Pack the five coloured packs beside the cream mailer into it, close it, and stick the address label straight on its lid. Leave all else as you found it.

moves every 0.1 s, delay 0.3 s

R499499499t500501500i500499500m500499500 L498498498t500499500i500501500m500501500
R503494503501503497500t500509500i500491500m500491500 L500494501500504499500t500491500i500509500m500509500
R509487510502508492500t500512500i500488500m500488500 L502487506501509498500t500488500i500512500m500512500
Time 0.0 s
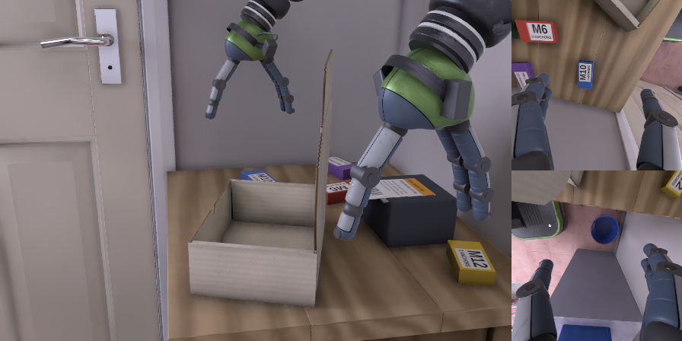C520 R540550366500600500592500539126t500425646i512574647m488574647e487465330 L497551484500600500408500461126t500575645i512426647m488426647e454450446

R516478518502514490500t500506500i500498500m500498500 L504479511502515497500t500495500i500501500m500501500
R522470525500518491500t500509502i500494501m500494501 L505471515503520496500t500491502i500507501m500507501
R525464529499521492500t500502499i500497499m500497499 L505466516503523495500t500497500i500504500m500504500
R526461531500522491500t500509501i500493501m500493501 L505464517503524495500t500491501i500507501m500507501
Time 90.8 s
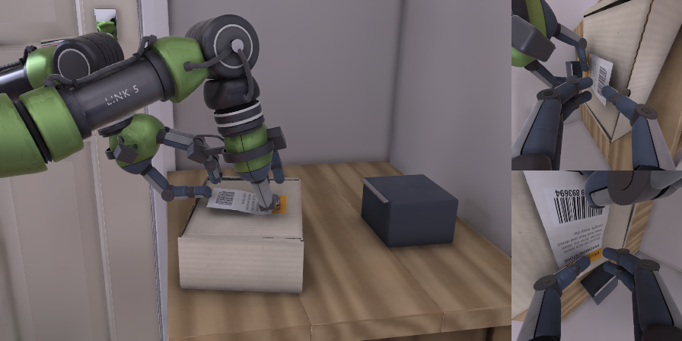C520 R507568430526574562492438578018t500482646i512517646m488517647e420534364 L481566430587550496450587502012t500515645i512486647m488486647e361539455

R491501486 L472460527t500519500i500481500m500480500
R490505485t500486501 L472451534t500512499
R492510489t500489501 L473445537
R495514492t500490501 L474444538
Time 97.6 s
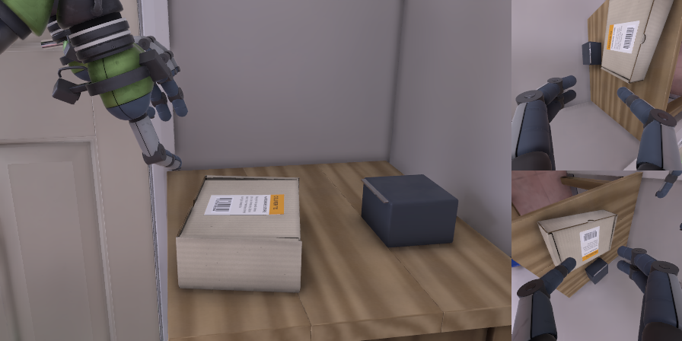C520 R475542406530571564488437577059t500461645i512538646m488537647e395539348 L462536451587550496450587502059t500539645i512463647m488462647e348538455

done
